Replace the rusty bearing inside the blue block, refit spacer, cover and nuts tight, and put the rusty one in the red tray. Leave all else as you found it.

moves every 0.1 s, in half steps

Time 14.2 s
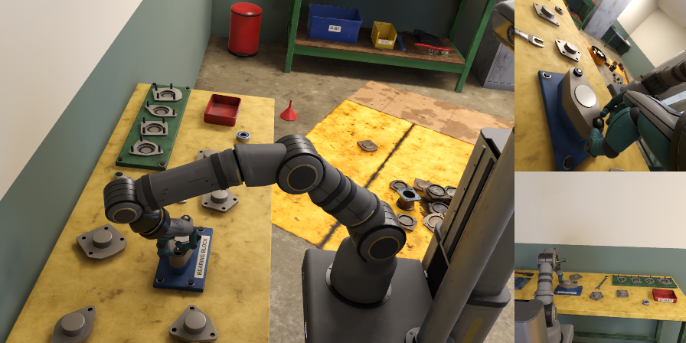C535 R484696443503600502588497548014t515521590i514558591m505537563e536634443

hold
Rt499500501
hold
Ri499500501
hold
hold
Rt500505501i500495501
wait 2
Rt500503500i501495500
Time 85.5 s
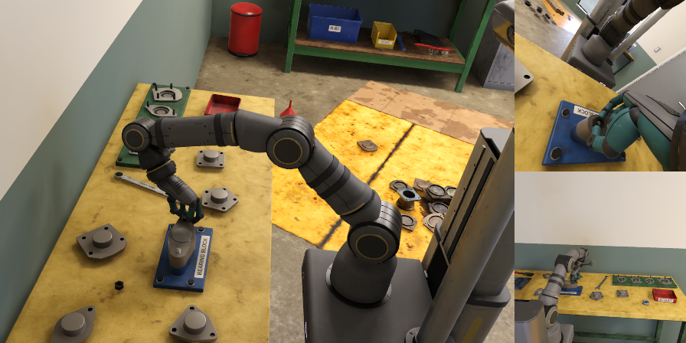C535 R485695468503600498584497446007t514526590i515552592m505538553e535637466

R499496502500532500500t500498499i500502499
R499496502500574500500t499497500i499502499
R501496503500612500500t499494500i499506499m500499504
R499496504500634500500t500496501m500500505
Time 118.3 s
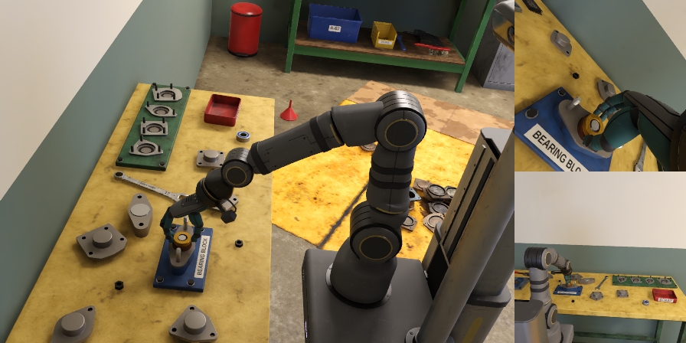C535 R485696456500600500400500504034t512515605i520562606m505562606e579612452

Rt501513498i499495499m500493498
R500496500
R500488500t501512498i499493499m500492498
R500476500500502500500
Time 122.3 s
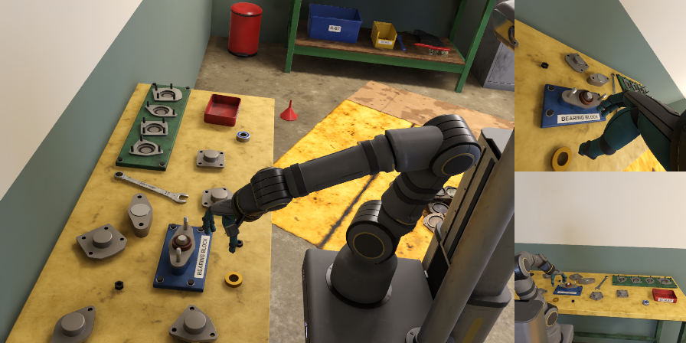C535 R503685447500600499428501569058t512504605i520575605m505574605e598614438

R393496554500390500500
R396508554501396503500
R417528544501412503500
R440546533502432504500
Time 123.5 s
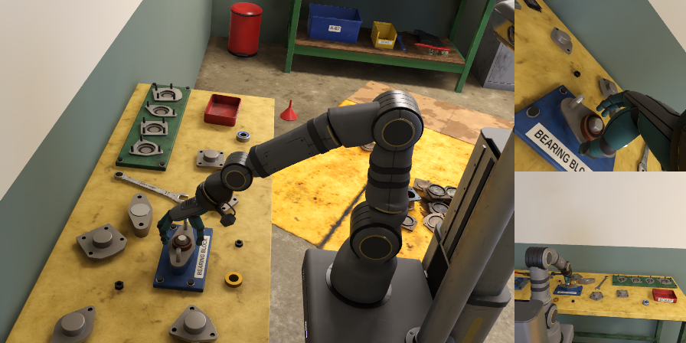C535 R485699456500600500400500505058t512504605i520575605m505574605e578612452

hold
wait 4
Rt500505500i500495500m500495500
hold
Ri500495500m500495500
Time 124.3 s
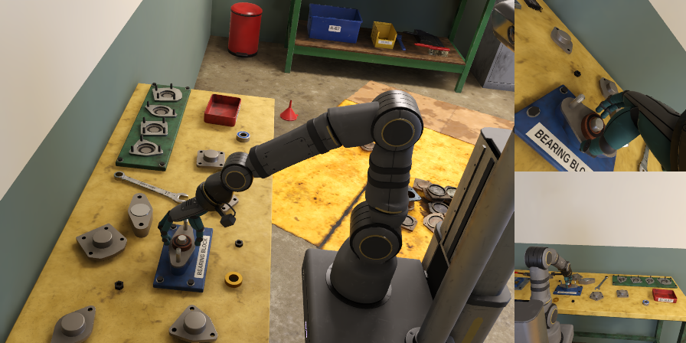C535 R485699456500600500400500505051t512507605i520571605m505571606e578612452

Rt500504500i500495500m501495500
Rt500504500i500495500m501495500
Rt500504500i500495500m500495500
Rt500504500i500495500m500494500
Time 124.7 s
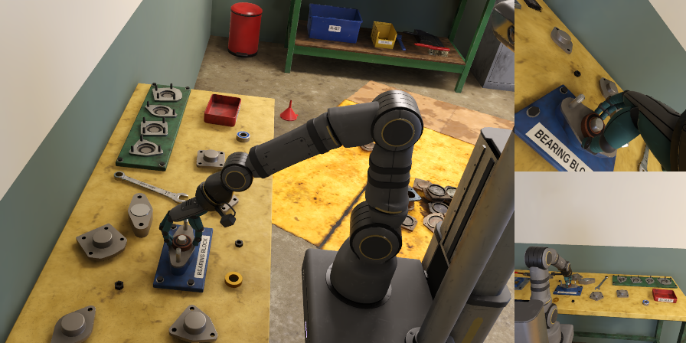C535 R485699456500600500400500505041t513512605i520565605m505565606e578612452

Rt500504500i500495500m500499500
Rt500504500i499500500
Rt500506499i499496499m500495498
Rt502520496i499489498m499487496
Rt503533489i498481495m499481493
Rt504536486i498479494m499480492
R500496500t504537485i498479494m500479492
R499494502
R499490502i497479494
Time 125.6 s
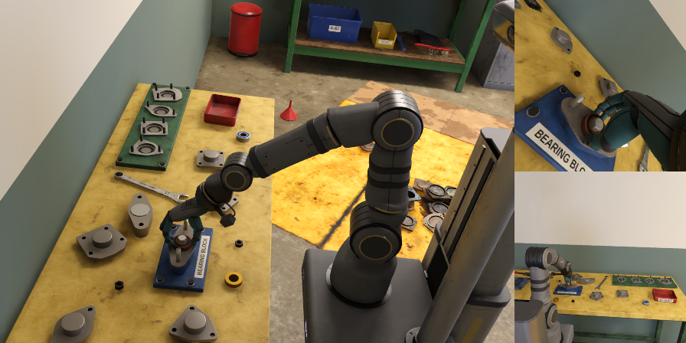C535 R485699456500600500400500505034t512516604i521563605m506563605e578612452

R500488500
R500486500
R500482500
R500478500
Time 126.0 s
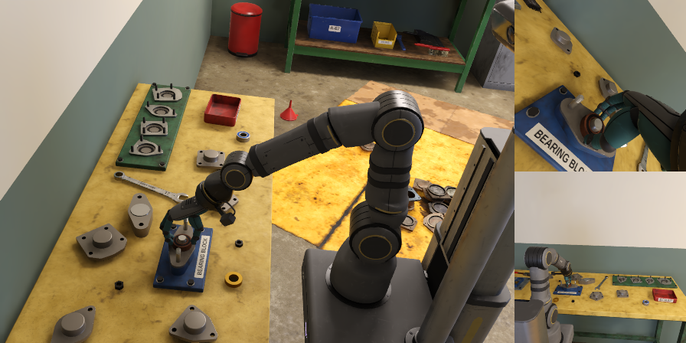C535 R485698456501600500400501505034t512516604i521563605m506563605e578612452

R500474500
R500472500
R500470500
R500470500
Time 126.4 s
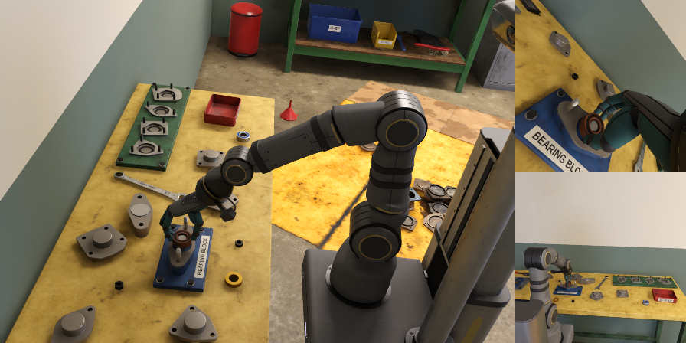C535 R485695456500600500400500505034t512516604i521562605m506563605e580612452

R500468500
hold
hold
R499502502
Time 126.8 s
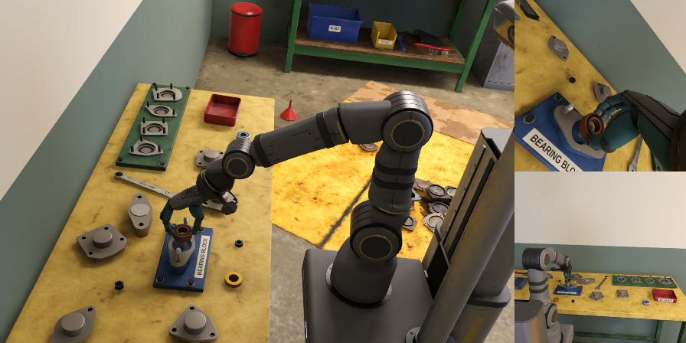C535 R485691456500600500400500505034t512516604i521562605m506562605e582611451

hold
hold
R501494503t505534487i497481495m499481493
R501484503t504530490i497483496m499484495
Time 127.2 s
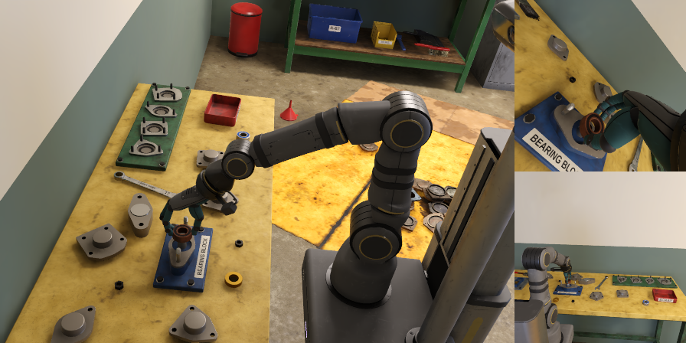C535 R485691456500600500400500505034t513516604i521562605m506562605e582612451

R499468502t503527492i497485497m499485496
R500456500t502524493i498486497m499487496
R500460500t502522494i498487497
R500468500t502521495m500488496
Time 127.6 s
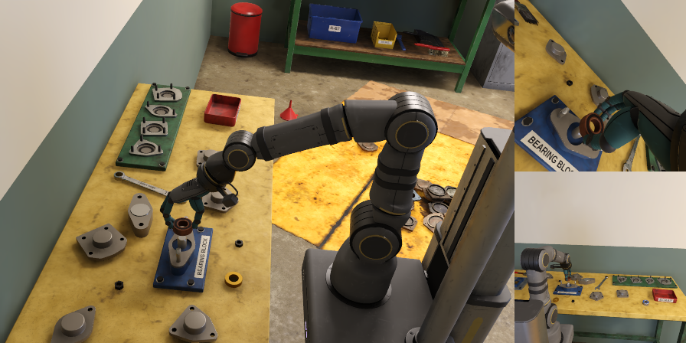C535 R485686456500600500400500505035t513515604i521563605m505562606e584611451

R499482502t501520495i498488497
Rm500490497
Rt501520496i499489498
Ri499490498
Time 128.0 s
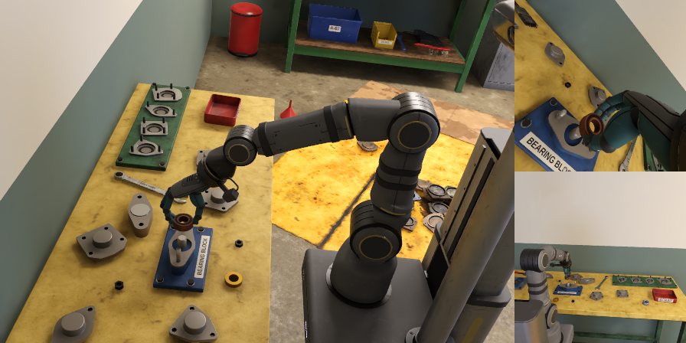C535 R485683456500600500400500505035t513514604i520562605m505562605e585611451

hold
Rt501519496
Rm500491498 B500497500
Rt500519496 B500488500
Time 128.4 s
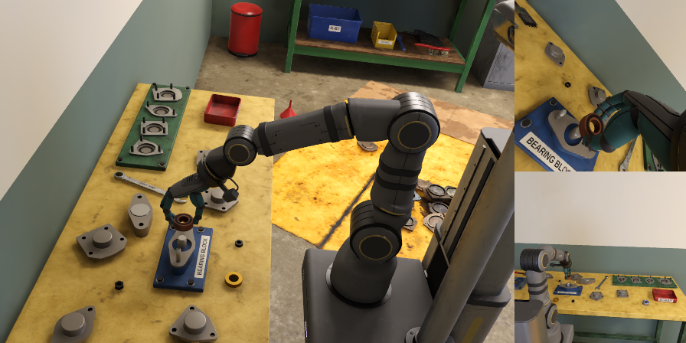C535 R485683456500600500400500505035t513514605i520562605m505562606e585611451

B500474500
B500460500
B500448499
B500440499
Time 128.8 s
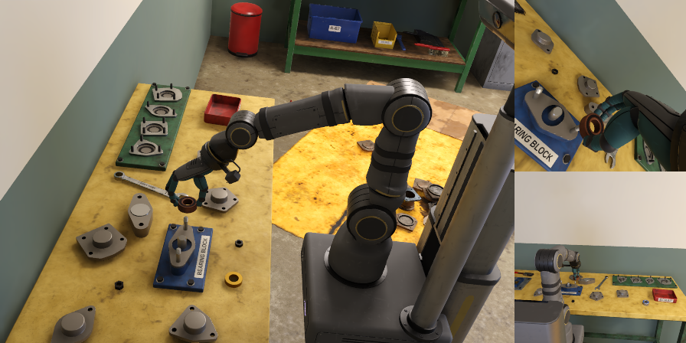C535 R485683474500600500400500505035t512514604i520562605m505562606e585611465

B501435499
B501434500
B500435500
B500440500
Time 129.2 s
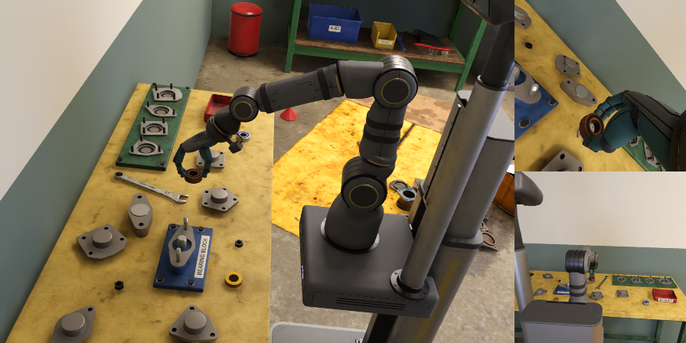C535 R486683498500600500400500505035t512514604i520562605m505562606e586611492

B500447499
B500458499
R499498497502500501500 B500471500
R499498497 B500485500
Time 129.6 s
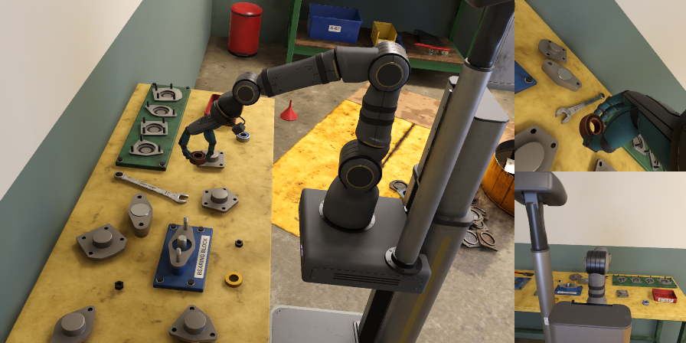C535 R487683517500600500400500505035t512514604i520562605m505562606e587611510

hold
hold
hold
hold
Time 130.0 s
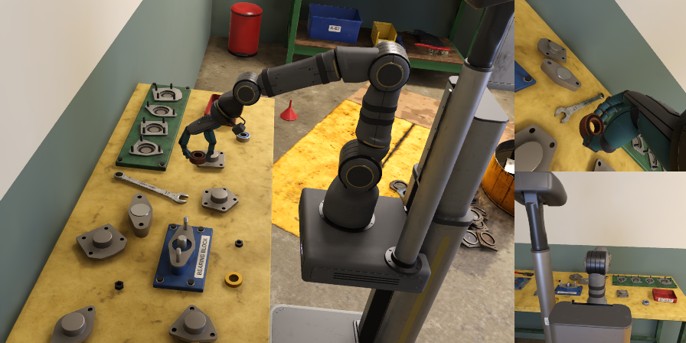C535 R487683517500600500400500505035t512514604i520562605m505562606e587611511

R501504510500502500500
R501506520500506500500
R504508545498512499500
R506504571498520499500
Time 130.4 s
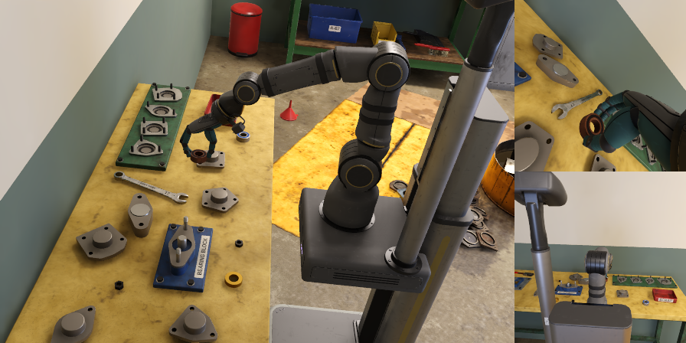C535 R487684521500600500400500509035t512514604i520562605m505562606e587611511

R512502603500528500500
R514500629500536500500
R517500647500542500500
R517500654500544500500
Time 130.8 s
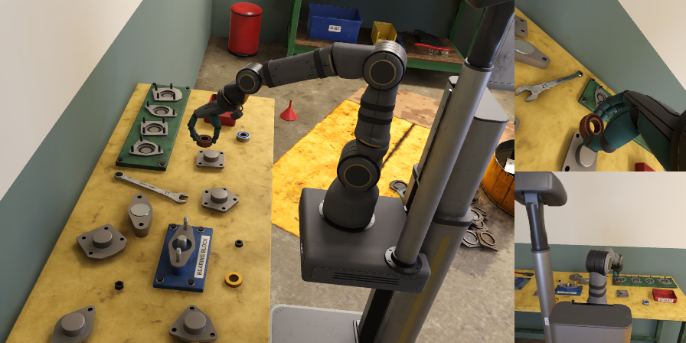C535 R490685541500600499404500529035t512514604i520562605m505562606e586611512

R519500658501546498500
R518500660503546499500
R518500660503546499500
R518500660502546501500
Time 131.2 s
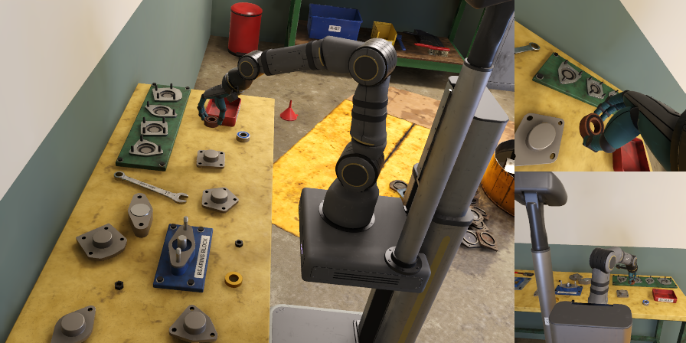C535 R493685568500600500415500553035t512514604i520562605m505562606e580612516

R518500660500546500500
R518500660500544500500
R518500660500544500500
R519500658502544501500
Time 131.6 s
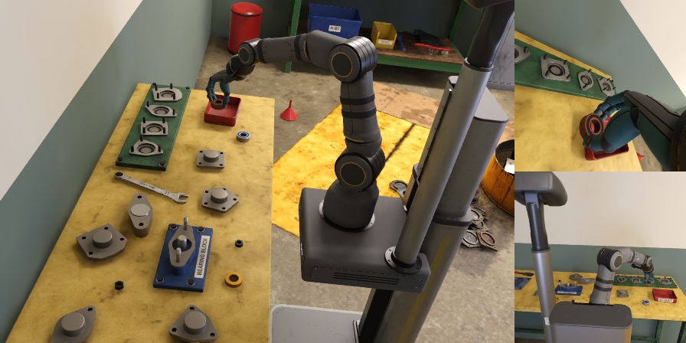C535 R496685594500600499431501572035t512514604i520562605m505562606e570615523

R518508652503546499500
R515520641503546499500
R510540609503542499500
R509556575502536501500
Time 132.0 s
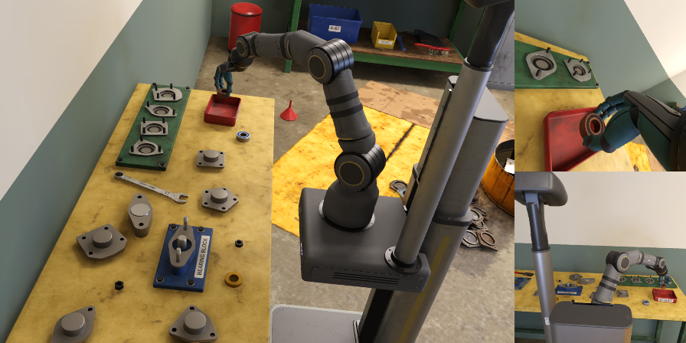C535 R499689616500600499451501587035t512514604i520562605m505562606e560621533

R504556538502526501500
R499544516500518500500
R499526504
hold
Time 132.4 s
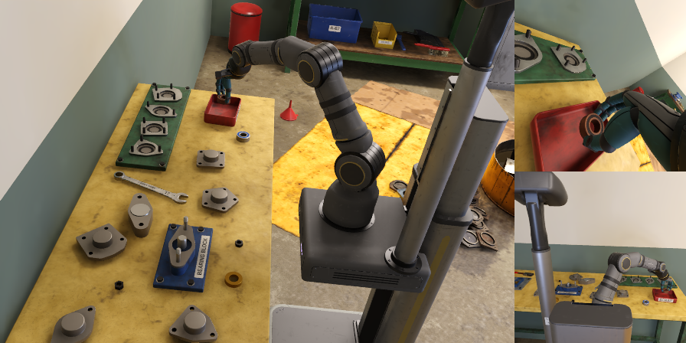C535 R499696619500600499461501592035t512514604i520562605m505562606e555625535

R498502499
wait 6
R501500498
hold
hold
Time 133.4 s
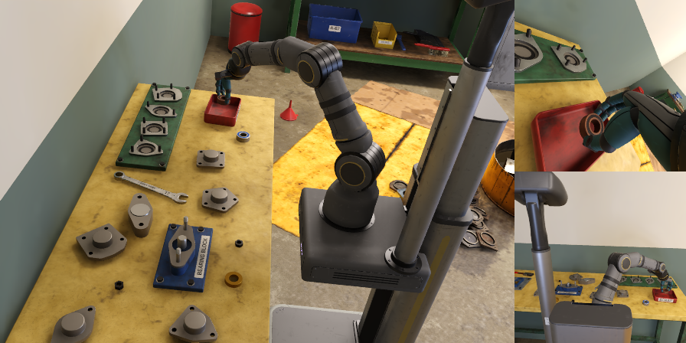C535 R499696619500600500461500592035t512514604i520562605m505562606e554625535

R500498500
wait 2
R499506497
R500516493502500501500
R498532492
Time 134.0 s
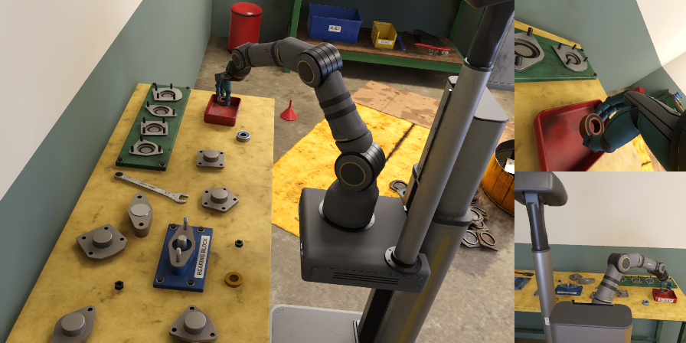C535 R499698618500600500461500592035t512514604i520562605m505562606e554625535

R499542494
R499544497
R499538497
R500528500
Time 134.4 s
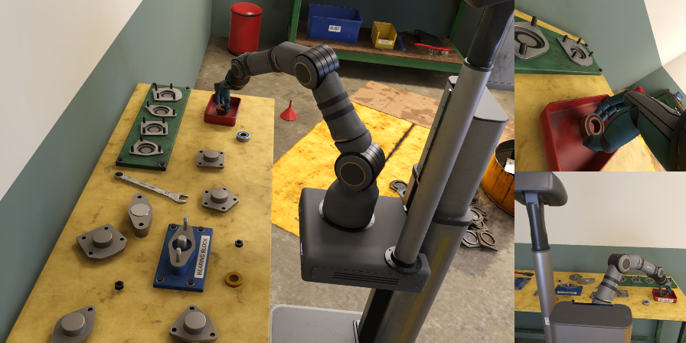C535 R499704618500600500461500592035t512514604i520562605m505562606e553626535

R500520500
R500512500
hold
hold
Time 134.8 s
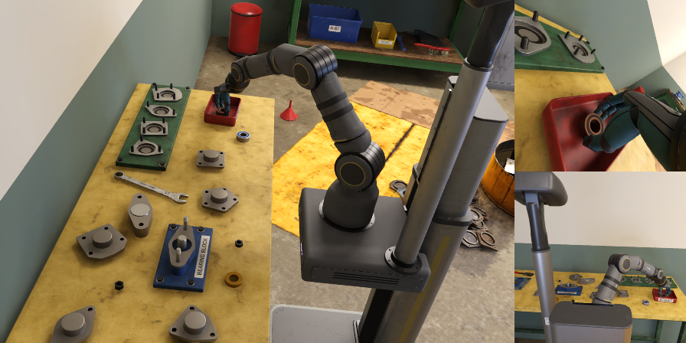C535 R499707618500600500461500592035t512514604i520562605m505562606e552627536

hold
Rt501514498i498493499m500493498
Rt500505500i499497500m500497500
Rt500499500i500501500m500501500
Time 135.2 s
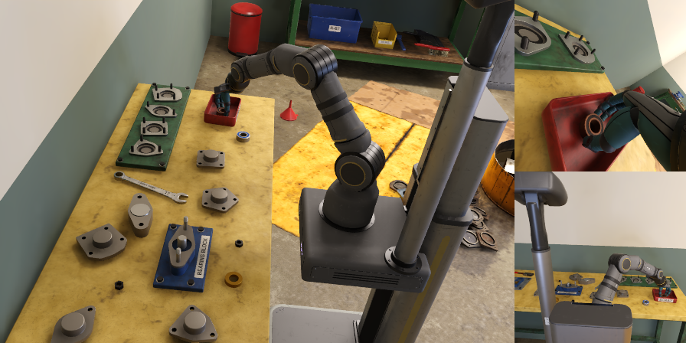C535 R499707618500600500461500592036t512513605i520562605m505562606e552627536

R500498500500498500500t500499500i501501500
R500488500t500499500i500502500m500502500
R500476500t500498500i500502500m500503500
R500456500500502500500t500495500i500505500m500507500
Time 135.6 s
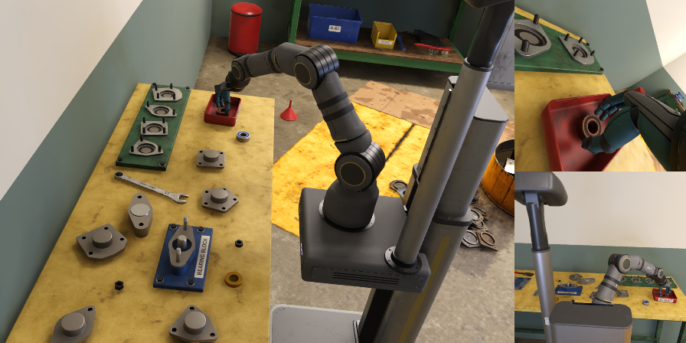C535 R499705618500600500460500592041t512511605i520565606m505565606e553626536

R500440500t500493500i500508500m500509500
R498418499t500495500m500506499
R498404499t500498500
R498396499
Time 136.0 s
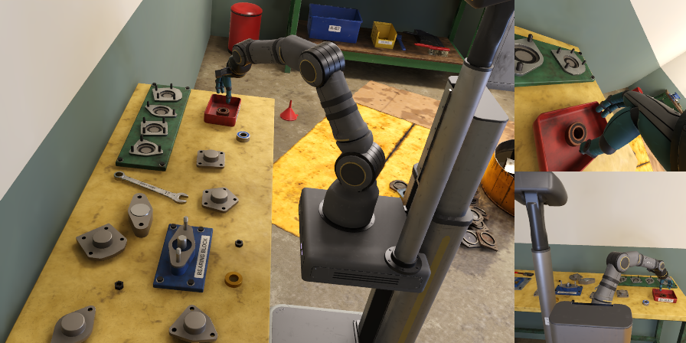C535 R499691618500600500461499592054t512506605i520572606m505573605e555624533

R500398500
R500418500
R500442500
R499468502
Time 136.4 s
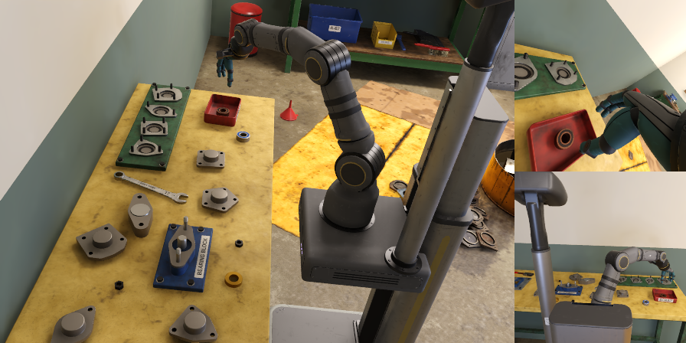C535 R499678618500600500461500592054t512506605i520572606m505573605e558622532

hold
hold
R498500499
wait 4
R501502496497502501500
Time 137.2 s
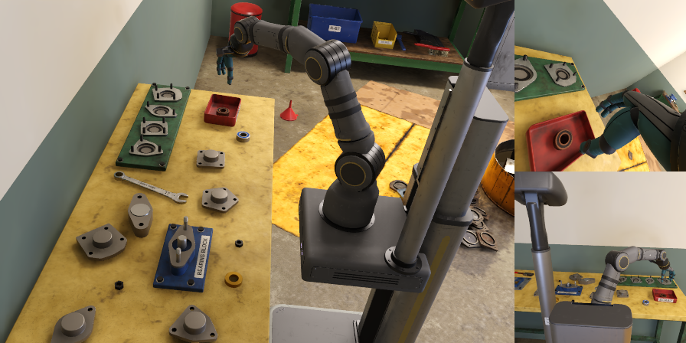C535 R499677618500600500461500592054t512506605i520572606m505573605e558622532

R504508483491510499500
R508516462484520499500e510492495
R512524441477532499500e517488492
R520526425473546497500e525484488
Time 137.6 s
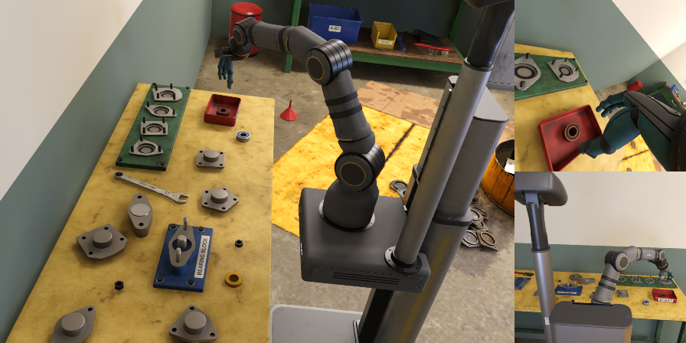C535 R500679613499600493469506595054t512506605i520572606m505573605e560621531

R529526411473556494500e525484483
R537522407479566491500e528482480
R544514407489572488500e530482476
R548504415500574486500e530482476
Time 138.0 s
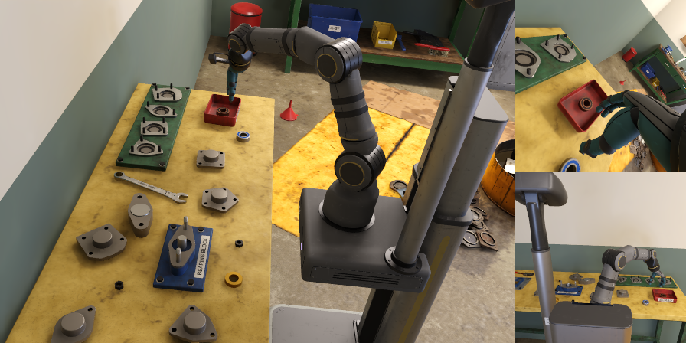C535 R505684597498598481503519598054t512506605i520572606m505573605e564618528

R550494427511572486500e528484475
R548484441522566488500e525486476
R541480455527556491500e523490479
R533478467526544493500
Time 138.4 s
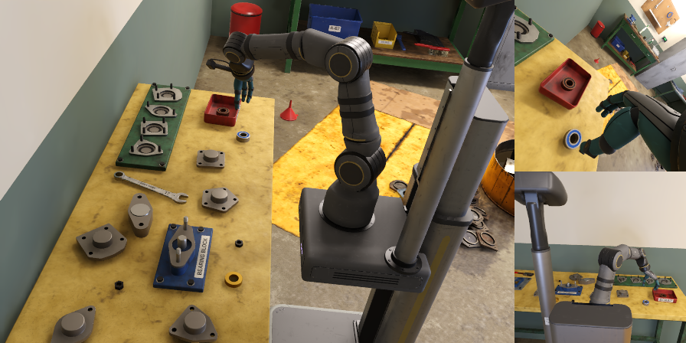C535 R513682587499600490541509591054t512506605i520572606m505573605e569615524

R525482480520530494500
R514488490512518496500
R505496496506508499500
hold
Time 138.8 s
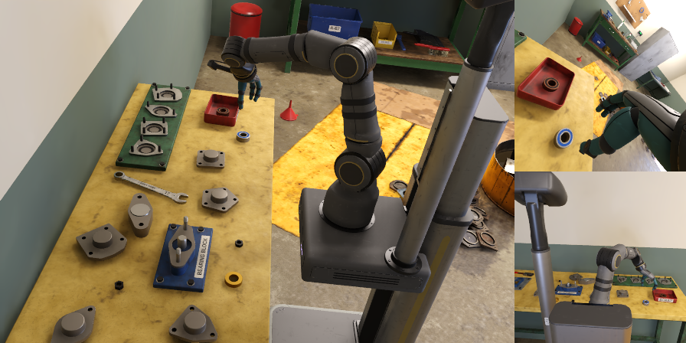C535 R517680585500600500553500585054t512506605i520572606m505573605e570615522

hold
hold
R500512500
R500524500
R500548500
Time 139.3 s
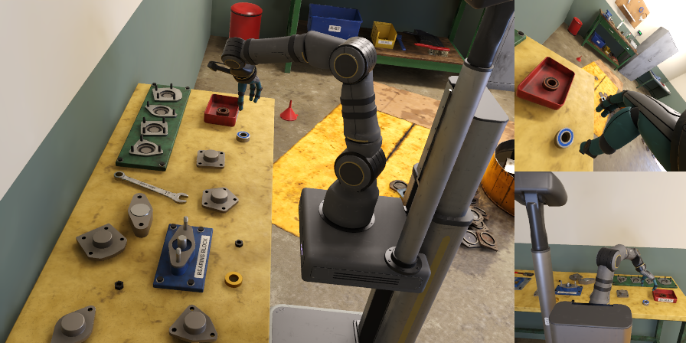C535 R517681584500600500554500584054t512506605i520572606m505573605e570615522

R498564499
R498564499
R500550500
R499530502
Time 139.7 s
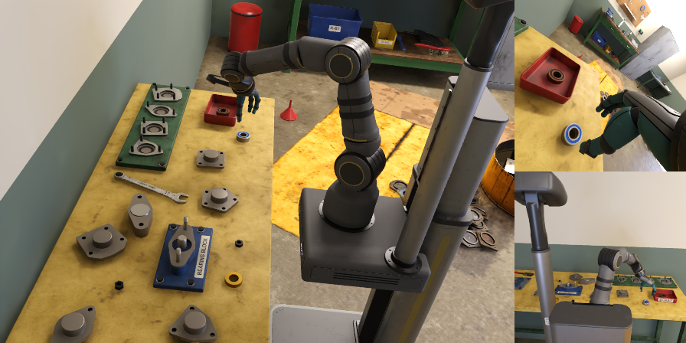C535 R516690584500600500554500584054t512506605i520572606m505573605e568616524

hold
hold
hold
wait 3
R499502502500490500500t501497500i500503500m500503500
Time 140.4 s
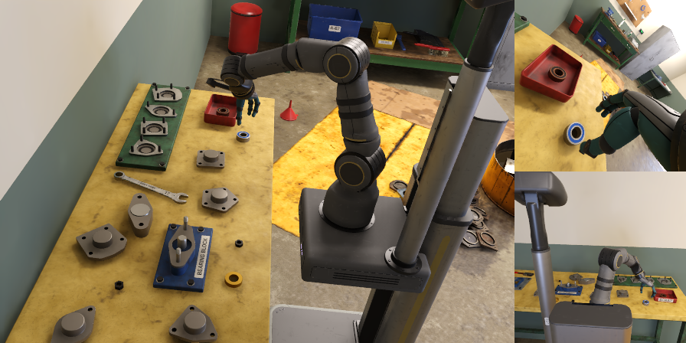C535 R516693584500600500554500584054t512506605i520572606m505573605e567616524

R499508502500480500500
R499522502500472500500
R497538501500472500500
R497550501500480500500
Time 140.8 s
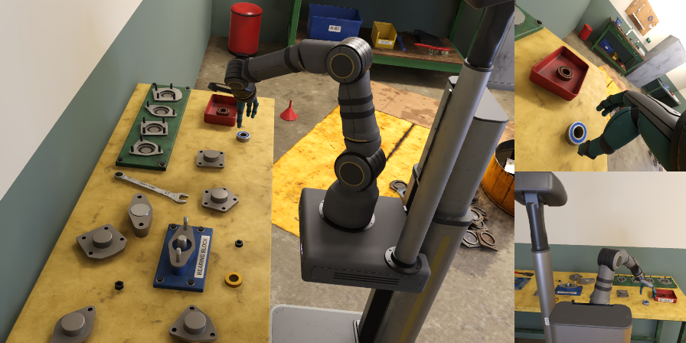C535 R516696585500600500543500590060t513503605i520575606m505575605e569615523

R499556502
R499552502500496500500
R500546500
R500536500
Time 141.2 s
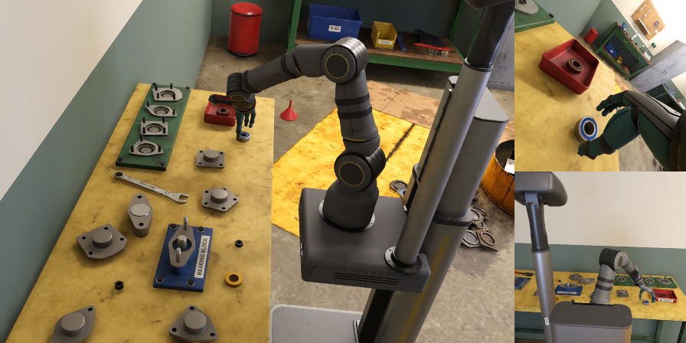C535 R516703585500600500538500592060t513503605i520575606m505575605e566616525

R500528500
R500518500
hold
hold
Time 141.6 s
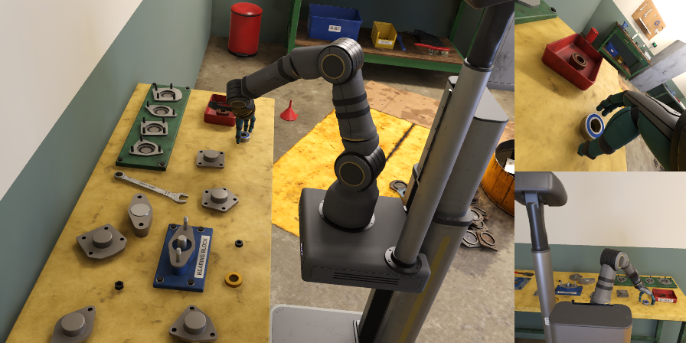C535 R516708585500600500538500592060t513503605i520575606m505575605e564617526

hold
Rt500501500i500498500m500497500
Rt500503500i500496500m500495500
Rm500495500
Rt500503500i500496500m500495500
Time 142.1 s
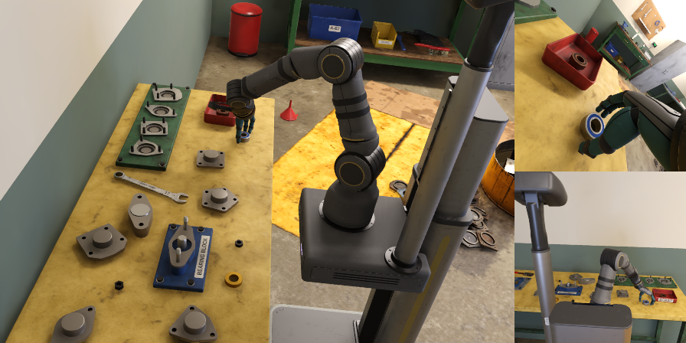C535 R516708585500600500538500592053t513505605i520572606m505571605e564617526

Rt500503500i500496500m500495500
Rt500503500i500496500m500495500
Rt500503500i500495500m500495500
Rt499504500i500495500m500495500
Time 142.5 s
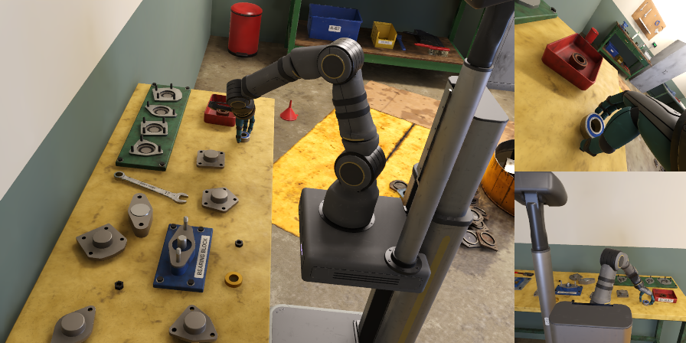C535 R516708585500600500538500592046t513508605i520567606m505565605e564617526

Ri500495500m500495500
Rt500504500i500494500m500495500
Rt500504500i500494500m500495500
Rt500500499i500494500m500501500
